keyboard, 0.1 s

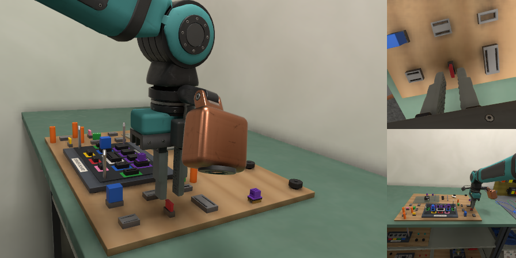R -25 202 449, 0 100 0, 85 0 53, 18. Camera 256, 1 23 97, 100 -5 0

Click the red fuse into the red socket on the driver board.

> d1 f4
